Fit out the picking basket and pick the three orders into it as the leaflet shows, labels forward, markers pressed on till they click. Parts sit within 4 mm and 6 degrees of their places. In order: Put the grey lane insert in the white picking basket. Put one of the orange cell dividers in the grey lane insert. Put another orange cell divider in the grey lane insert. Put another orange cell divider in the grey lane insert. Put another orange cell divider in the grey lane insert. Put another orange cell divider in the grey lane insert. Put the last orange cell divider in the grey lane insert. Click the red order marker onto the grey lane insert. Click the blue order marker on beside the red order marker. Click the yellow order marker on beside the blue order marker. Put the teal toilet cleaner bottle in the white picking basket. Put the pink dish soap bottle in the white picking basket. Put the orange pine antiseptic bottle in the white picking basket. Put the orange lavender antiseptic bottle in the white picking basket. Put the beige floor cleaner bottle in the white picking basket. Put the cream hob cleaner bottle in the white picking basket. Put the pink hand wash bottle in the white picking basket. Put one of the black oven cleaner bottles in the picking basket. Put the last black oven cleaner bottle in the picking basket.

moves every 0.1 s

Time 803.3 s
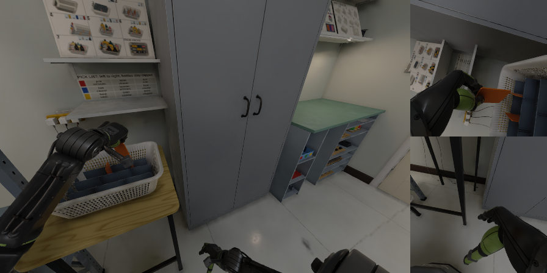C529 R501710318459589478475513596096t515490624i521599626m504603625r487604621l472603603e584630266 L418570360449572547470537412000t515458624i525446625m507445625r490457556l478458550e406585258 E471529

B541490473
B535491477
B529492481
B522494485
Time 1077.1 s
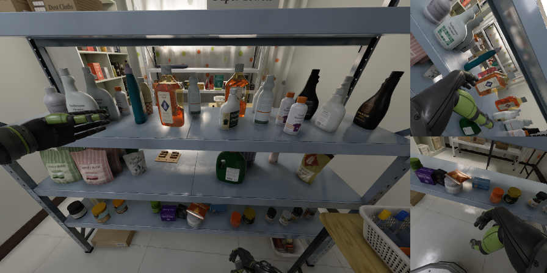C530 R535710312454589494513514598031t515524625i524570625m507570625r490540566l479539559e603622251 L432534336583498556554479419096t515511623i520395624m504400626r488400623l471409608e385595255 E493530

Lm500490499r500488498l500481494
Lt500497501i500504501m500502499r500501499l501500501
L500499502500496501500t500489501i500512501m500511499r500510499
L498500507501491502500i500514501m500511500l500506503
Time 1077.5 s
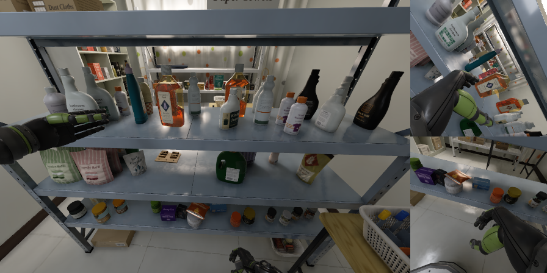C530 R535710312454589494513513598031t515524625i524570625m507570625r490540566l479539559e603622251 L432534337580499560558479421087t515505625i521403626m504402625r488404622l472404606e385595256 E493530

L498500511501487503500t500494501i500501500m500499500r500504500l500501501
L498501514501485503500t500494500i500502500m500501500r500503500l501503501
L497501515502484503500t500499500i500501500
L497501515502483503500t500494500i500506500m500504500
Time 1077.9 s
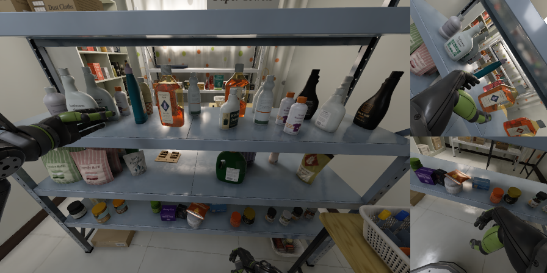C530 R535710312454589494513514598031t515524625i524570625m507570625r490540566l479539559e603622251 L429535344565501576575484436078t515499625i521407626m504404625r488408621l473410609e388594261 E493530

L497500515501482504500t500490500i500506500m500504500l499498499
L497500516501482504500t500501500i500499500m500501500
L497501516502483503500t500496500i500502500m500503500
L497501516502483503500t500505500i500498500
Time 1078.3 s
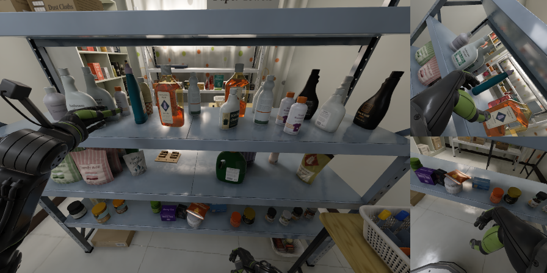C530 R535710312454589494513514598031t515524625i524570625m507570625r490540566l479539559e603622251 L427536352542502591590490458071t515495625i521410626m504407625r488408621l473410609e393594269 E493530

L497501515501483504500e515496519
L498501516501482504500i500499500e516494520
L497501518502482503500e518495520
L497501521502483503500
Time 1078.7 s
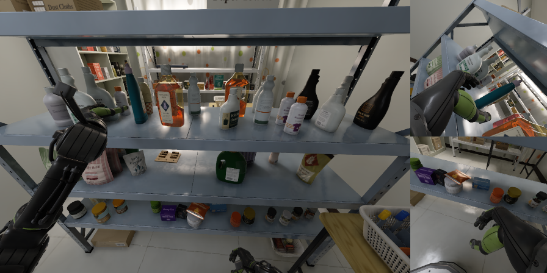C530 R535710312454589494513514598031t515524625i524570625m507570625r490540566l479539559e603622251 L424537361516501599599495484074t515498625i521409626m504409625r488408621l473410609e401592278 E493530

L497500528502485503500
L497500535501486503500
L497501538501489502500e521488519
L498500538501494502500e517487516
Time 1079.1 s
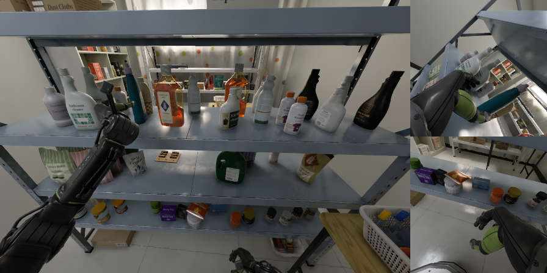C530 R535710312454589494513514598031t515524625i524570625m507570625r490540566l479539559e603622250 L422537377498500600600500502074t515498625i521409626m504409625r488408621l473410609e410588286 E493530

L497499537501497501500e516487514
L497499537e517487514
L498499532e515487512
L498500527
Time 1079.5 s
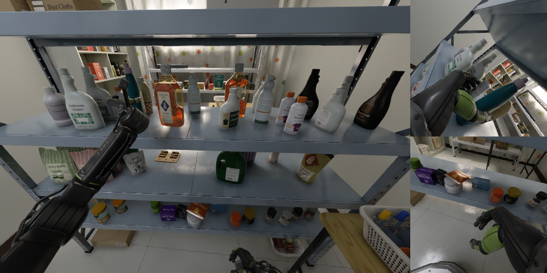C530 R535710312454589494513514598031t515524625i524570625m507570625r490540566l479539559e603622250 L422538393496500600600500504074t515498625i521409626m504409625r488408621l473410609e417583292 E493530

L498499516
L499499504
hold
hold
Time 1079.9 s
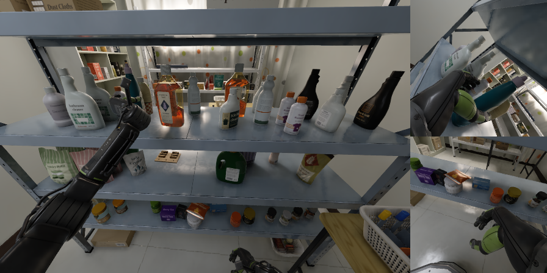C530 R535710312454589494513514598031t515524625i524570625m507570625r490540566l479539559e603622250 L421537395496500600600500504074t515498625i521409626m504409625r488408621l473410609e419581294 E493530

hold
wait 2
L498499499
hold
hold
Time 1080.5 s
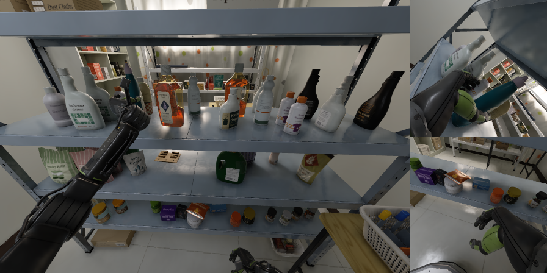C530 R535710312454589494513514598031t515524625i524570625m507570625r490540566l479539559e603622250 L421538396496500600600500504074t515498625i521409626m504409625r488408621l473410609e419581294 E493530

hold
L498499510
L498500521499500500500
L499499527
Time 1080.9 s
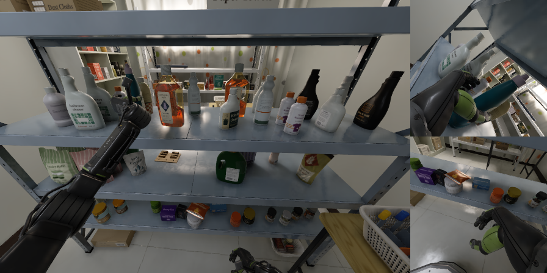C530 R535710312454589494513513598031t515524625i524570625m507570625r490540566l479539559e603622250 L420538401496500600600500504074t515498625i521409626m504409625r488408621l473410609e422578296 E493530

L499499527
L499498524
L499498518
L499498509
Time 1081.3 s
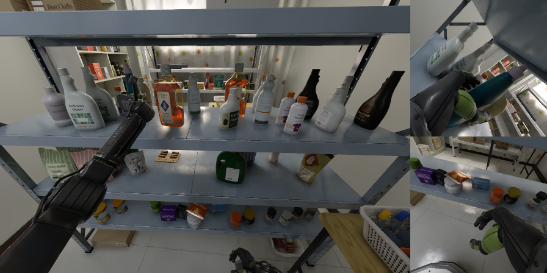C530 R535710311454589494513514598031t515524625i524570625m507570625r490540566l479539559e603622250 L420538412496501600600500504074t515498625i521409626m504409625r488408621l473410609e429571299 E493530

hold
hold
hold
Lt500498500i500504500m500505500r500505500l500504500
Ll500504500
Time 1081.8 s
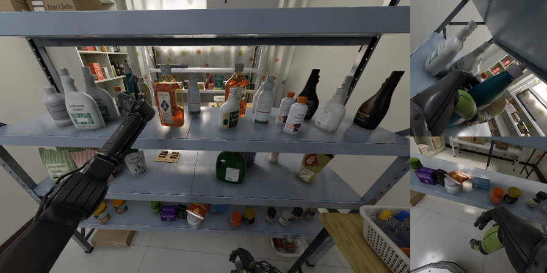C530 R535710311454589494513514598031t515524625i524570625m507570625r490540566l479539559e603622250 L420538412496501600600500504073t515498625i521410626m504410625r488409621l473412609e430570299 E493530

L500499499i500504500m500505500r500505500l499502500
Lt500498500i500504500m500505500r500505500l499498499
Li500504500m500505500r500505500l499497498
Lt500498500i500504500m500505500r499505500l499497498
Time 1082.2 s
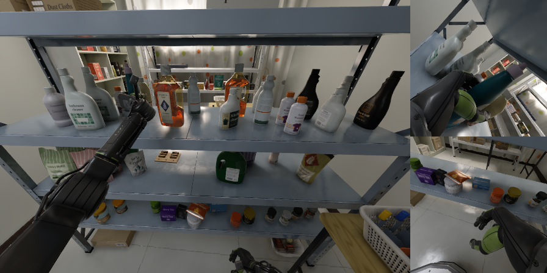C530 R535710311454589494513514598031t515524625i524570625m507570625r490540566l479539559e603622250 L420538413496501600600500504064t515495625i521415626m504417625r488416621l473418611e430570299 E493530

Lt500498500i500504500m500505500r499505500l499492498
Lt500498500i500505500m500505500r500505500
Lt500497500i500505500m500505500r500505500
L499499498i500505500m500505500r500505500
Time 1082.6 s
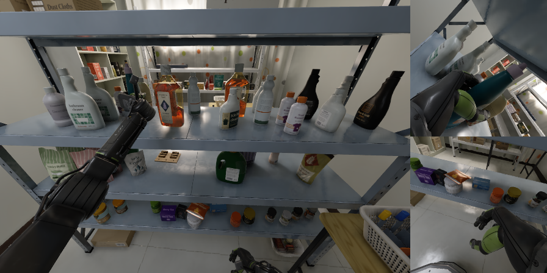C530 R535710312454589494513514598031t515524625i524570625m507570625r490540566l479539559e603622250 L420538413496501600600500504056t515493625i521421626m504422625r487422621l472410609e430570299 E493530

Lt500497500i500505500m499500500r500505500
Lt500497500i500506500m500499500r500499500
Lt500497500i500506500r500499500
Lt500496500i500501500
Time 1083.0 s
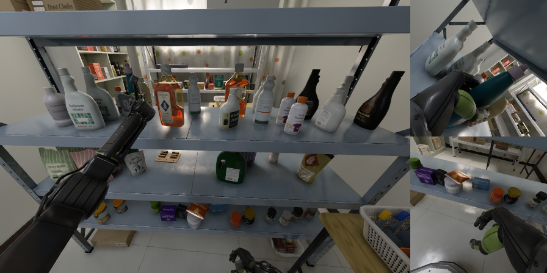C530 R535710312454589494513514598031t515524625i524570625m507570625r490540566l479539559e603622250 L420538412496501600600500504050t515490625i521426626m504423626r487424622l472410609e430570299 E493530

Lt500495500
hold
Lt500495500
Lt500495500
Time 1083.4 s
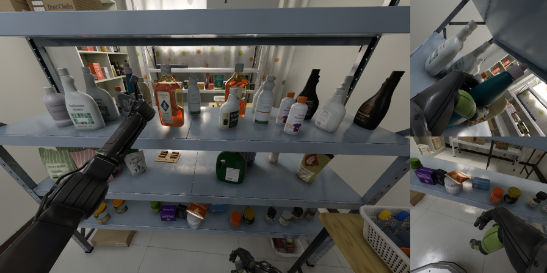C530 R535710312454589494513514598031t515524625i524570625m507570625r490540566l479539559e603622250 L420538412496501600600500504046t515485625i521425626m504423626r487423622l472410609e430570299 E493530

Lt500500499
Lt501489498i500509498m500504499r500502500
Lt502476494i500516496m500507498r500503499l500501500
Lt503467491i499520495m500509498r500505499
Ll500502500
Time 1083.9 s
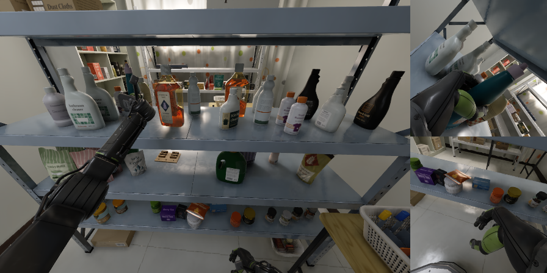C530 R535710311454589494513514598031t515524625i524570625m507570625r490540566l479539559e603622250 L420538413496501600600500504042t515482624i521426625m504424625r487424621l472411609e430570299 E493530

Lt502468491i499520495m500509498l500502501
L500498498l500503501
L500494498
L500489498l501500500
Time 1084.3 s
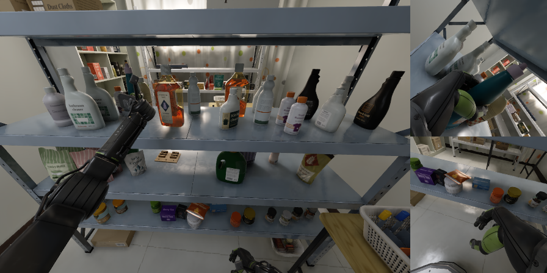C530 R535710311454589494513514598031t515524625i524570625m507570625r490540566l479539559e603622250 L420538413496501600600500504041t514482624i520426625m504425625r487424621l472414610e430570299 E493530

L500484498501500500500
L500483498
L500487497
L500493497501500500500t505468491r501505499l500499500
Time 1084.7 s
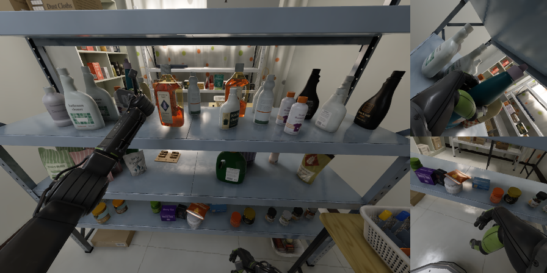C530 R535710311454589494513514598031t515524625i524570625m507570625r490540566l479539559e603622250 L420533413496500600600500504042t513482624i520426625m504425625r487424621l473413610e431567300 E493530

hold
hold
hold
hold
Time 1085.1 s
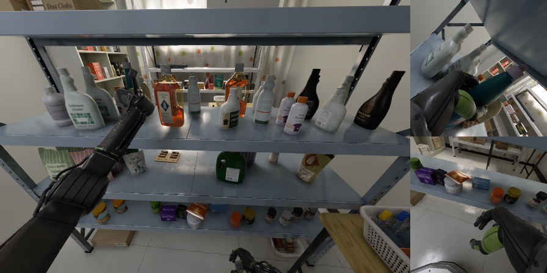C530 R535710311454589494513514598031t515524625i524570625m507570625r490540566l479539559e603622250 L420533413496500600600500504042t514482624i520426625m504425625r487424621l473412610e431567300 E493530

L500496496
L500496496
L500496497
hold
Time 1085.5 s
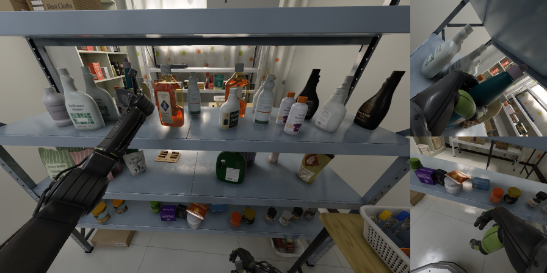C530 R535710311454589494513514598031t515524625i524570625m507570625r490540566l479539559e603622250 L420533412496500600600500504042t514482624i520426625m504425625r487424621l473412610e431567300 E493530

hold
hold
R500490500501497499500t500490499i500510500m500510500 Lt506468491
R500479501502495498500t500481499i500519500m500519500
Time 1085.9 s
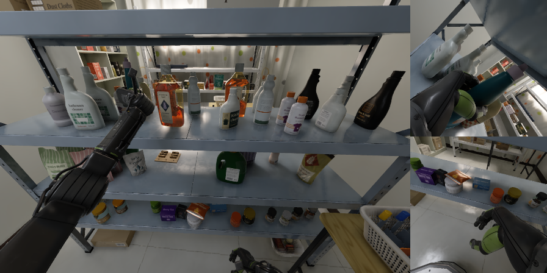C530 R535709311455589493511513599034t515523625i524572626m507572625r490540566l479539559e604621250 L420533412496500600600500504042t514482624i520426625m504425625r487424621l473412610e431567300 E493530

R501472502503493497500
R501467501504491497500
R502464502505490497500
R501462502504489497500
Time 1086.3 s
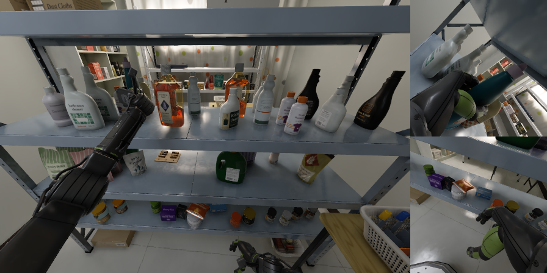C530 R536695312460591494499507600068t515506624i524588625m507588625r490540566l479539559e612613253 L420533412496500600600500504042t515482624i520426625m504425625r487424621l473412610e431567300 E493530

R501462502504489497500
R501462502504489497500e516474516
R501463502504489497500 Le499496500
R501463502504490497500
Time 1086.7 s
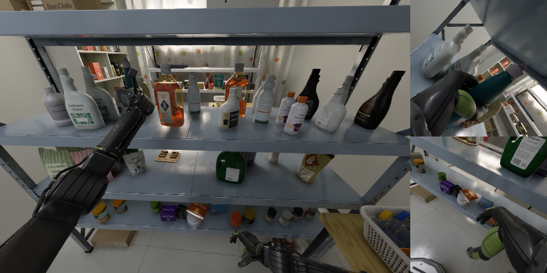C530 R537679314466594493482501598068t515505624i524588625m507588625r490540566l479539559e619602259 L420533412496500600600500504042t515482624i520426625m504425625r487424621l473412610e430566300 E493530

R501462502504490497500
R501462502505489496500
R500462502505489496500
R500462502504489497500 L499497495
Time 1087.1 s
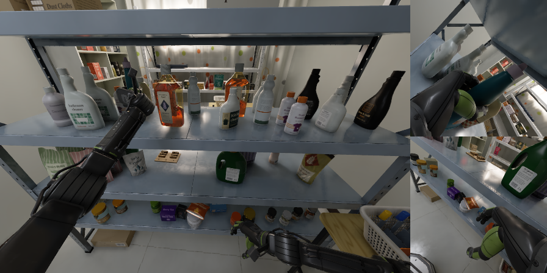C530 R537662315472596495467495594068t515505624i524588625m507588625r490540566l479539559e624592262 L420533412496500600600500504042t515482624i520426625m504425625r487424621l473412610e430566299 E493530

R501462502504489497500 L500497482
R501462502504490497500 L501497467
R501461501504490497500 L501497454
R500462501504489496500 L500496448e472525484
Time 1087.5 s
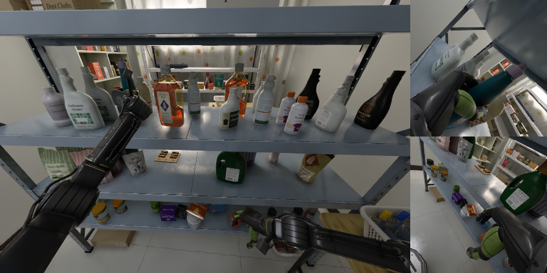C530 R538646316478597497452492587068t515505624i524588625m507588625r490540566l479539559e628581264 L421532400496500600600500504042t515482624i520426625m504425625r487425621l473412610e422575296 E493530

R500462501505489496500 L500497445e473520484
R501462501505490497500 L502497445e478519484
R501462502504490497500 L506496447500502500500e483516486
R501463502504489497500 L513495450500504499500e486513488
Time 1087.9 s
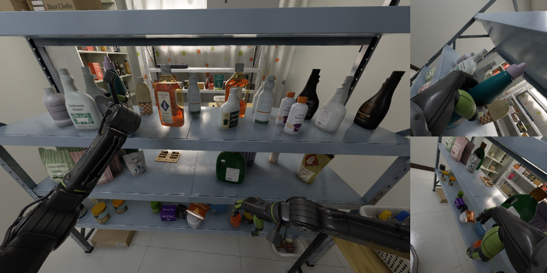C530 R539630318484599501438489577068t515505624i524588625m507588625r490540566l479539559e630573264 L423532376497500600600500503042t515482624i520426625m504425625r487425621l473412610e412584289 E493530

R501463502504489497500 L525494458500507499500e494508494
R501462502504490496500 L537493467500510500500e504504501
R501462501504490496500 L545491476500512500500e511501506
R502462501504490497500 L549491483500514500500e516499509
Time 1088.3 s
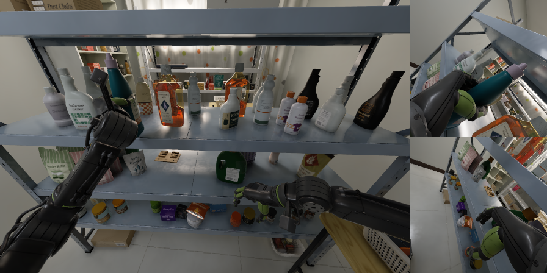C530 R540613319489599505425488566068t515505624i524588625m507588625r490540566l479539559e631568265 L437529362511500599599499489042t515482624i520426625m504425625r487425621l473412610e413586289 E493530

R502462502504490497500 L550490486500515500500e518498510
R501463502504489497500 L550490485501515500500e520497510
R500462501504489497500 L549490485501514500500e520497510
R500462501504490496500 L548493485500515500500e521497509
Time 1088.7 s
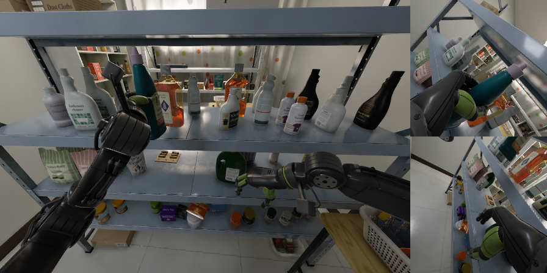C530 R541597320492599510415488552068t515505624i524588625m507588625r490540566l479539559e630564266 L460526356533500595595500467041t515482624i520426625m504425625r487425621l473412610e421585293 E493530

R500462501505490496500 L548498484500516500500e518500507
R501462501505489497500 L547503484500517500500e507497504
R500462500504489497500 L545511485500518500500e503502500
R500462501504490496500 L541517485500518500500e504513496
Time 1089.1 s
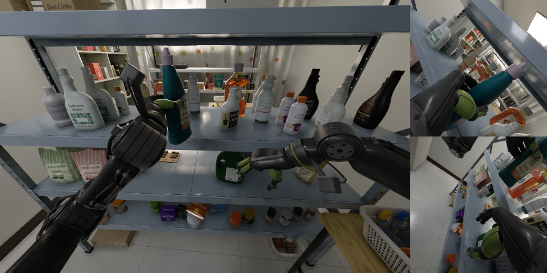C530 R541581321495599516407489536068t515505624i524588625m507588625r490540566l479539559e627562272 L482528349556500583583500444041t515482624i520426625m504425625r487425621l473412610e426584295 E493530

R500463501504490496500 L538526485500518500500e503523492
R500462501504490496500 L536530485501519500500e499527488
R500463501504490496500 L533534486500519500500e495529484
R501462501504489497500 L531536486500518500500
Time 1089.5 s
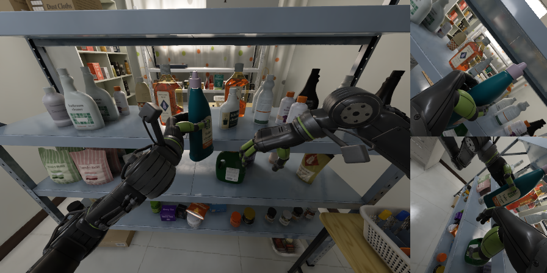C530 R542565323498598522402493521068t515505624i524588625m507588625r490540566l479539559e623558280 L500542343577500564564500423041t515482624i520426625m504425625r487425621l473412610e426596290 E493530

R501462500504489497500 L530538487500518500500
R501463500505490496500 L531538486500519500500
R500466501504491496500 L531537486500518500500
R500468501503492497500e487484513 L531537487501518500500
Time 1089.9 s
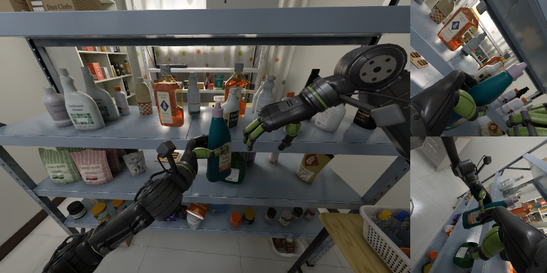C530 R543549324499596528400497504068t515505624i524588625m507588625r490540566l479539559e617552287 L515560336591500541541500409041t515482624i520426625m504425625r487425621l473412610e424608281 E493530

R500474500503493498500e490486509 L531537488501518500500
R500481499503495498500e492490507 L530534488500517500500
R499490499 L525528490500514500500
L517521492500511500500
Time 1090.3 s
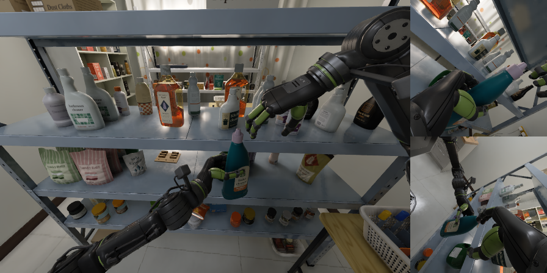C530 R543541325499595531400500497068t515505624i524588625m507588625r490540566l479539559e613547290 L529576331599499517517500401041t515482624i520426625m504425625r487425621l473412610e424613276 E493530

R499498499500500500500 L508510495500506500500
L501501498
hold
hold
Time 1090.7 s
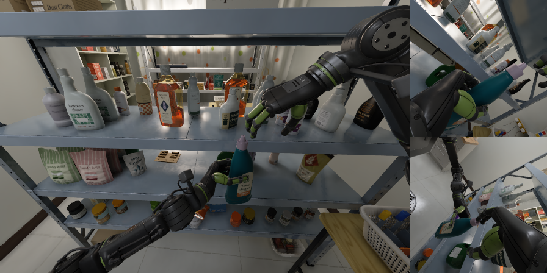C530 R543541325499595531400500497068t515505624i524588625m507588625r490540566l479539559e613547290 L531579330599499512512500401041t515482624i520426625m504425625r487425621l473412610e423614275 E493530

R499499498
Lt503468491r499504500
R498499497
R498499496 L499498500
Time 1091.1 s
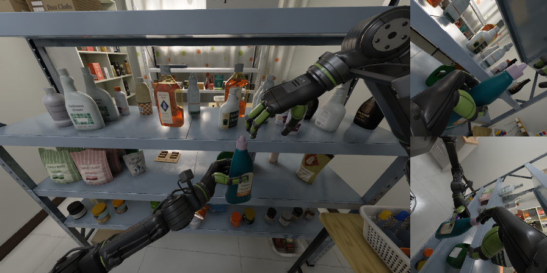C530 R543541324499595531400500497068t515505624i524588625m507588625r490540566l479539559e613547290 L531579330599500512512500401041t514482624i520426625m504425625r486424622l473412610e423613275 E493530

hold
hold
L499497498
hold
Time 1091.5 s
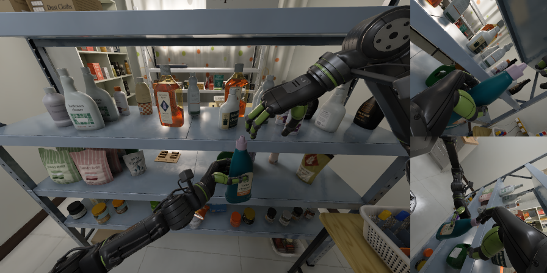C530 R543541324499595531400500497068t515505624i524588625m507588625r490540566l479539559e613547290 L531579330599500512512500401041t514482624i520426625m504425625r486424622l473412610e423613275 E493530

B501499498
B502497490
B505493478
B508488466
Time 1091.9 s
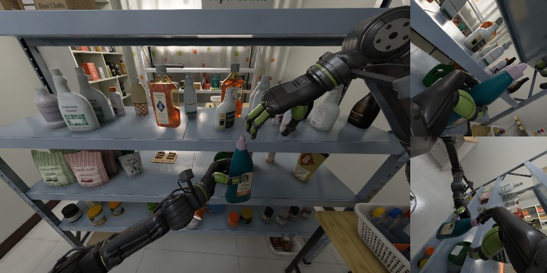C530 R544541324499595531400500497068t515505624i524588625m507588625r490540566l479539559e614547291 L532579330599499512512500401041t514482624i520426625m504425625r486424622l473412610e424613276 E493530

B510483455
B512480446
Lt505468491r501505499 B514478438
B515476431
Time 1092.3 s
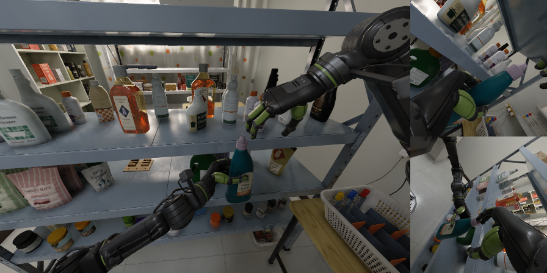C530 R543541324499595531400500497068t515505624i524588625m507588625r490540566l479539559e614547290 L531579330599500512512500401041t514482624i520426625m504425625r486424622l473412610e424613275 E493530

B516474428
B517472425
B516473425
B516473426
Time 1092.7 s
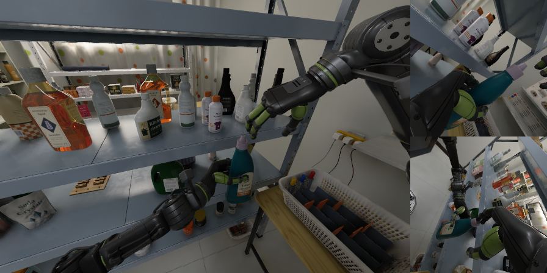C530 R543541324499595531400500497068t515505624i524588625m507588625r490540566l479539559e614547290 L531579330599500512512500401041t514482624i520426625m504425625r487425622l473412610e424613275 E493530

B515475430
B514477436
B513480444
B511483453
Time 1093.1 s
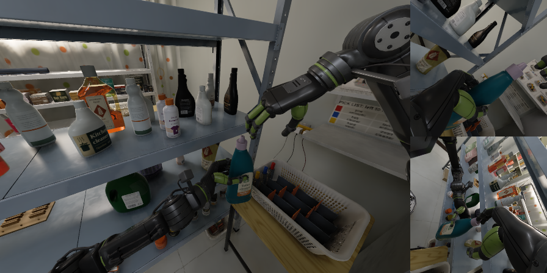C530 R543541324499595531400500497068t515505624i524588625m507588625r490540566l479539559e613547290 L531579330599500512512500401041t514482624i520426625m504425625r487425622l473412610e423613275 E493530

B508487463
B506491474
B503495487
hold
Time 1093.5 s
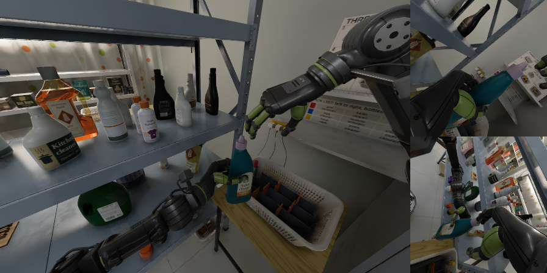C530 R543541324499595531400500497068t515505624i524588625m507588625r490540566l479539559e612547290 L531579330599500512512500401041t514482624i520426625m504425625r487425622l473412610e422613275 E493530

hold
hold
hold
hold
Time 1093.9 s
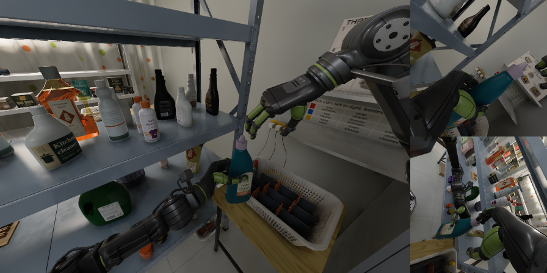C530 R543541324499595531400500497068t515505624i524588625m507588625r490540566l479539559e614547290 L531579330599499512512500401041t514482624i520426625m504425625r487425622l473412610e424613275 E493530

hold
hold
hold
hold
